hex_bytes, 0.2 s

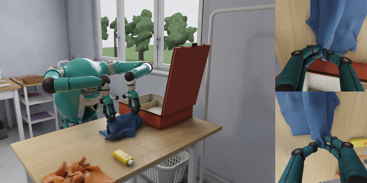R -176 498 1291, 10 99 -12, 65 -16 -74, 1, tips 0 -7 144, 12 13 145, -12 10 146. L -25 498 1413, 11 99 -13, -65 17 74, 0, tips 0 9 144, 12 -9 146, -12 -6 147. Base. Camera 624, 0 25 97, 100 1 0

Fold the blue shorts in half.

8098C68E4800800800FFF8008008008008008008008008008037478E77F57FB7FEFFF800800800800800800800800800800800800
